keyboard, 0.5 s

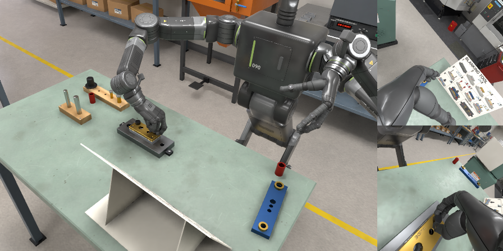R -95 748 882, 0 100 0, 96 0 -29, 14, tips 15 32 124, 24 61 125, 6 62 125, -10 40 60, -21 40 54. L 291 446 636, -88 47 -4, -25 -40 88, 96, tips 15 12 123, 21 -106 124, 4 -106 125, -13 -107 122, -28 -104 102. Base. Camera 816, 3 63 77, 100 -5 0

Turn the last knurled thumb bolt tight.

R> e47 x13 thumb 1 1 -1 index 0 -1 -1 middle 0 -1 -1 ring 0 1 -1 little -1 1 -2 L> w1
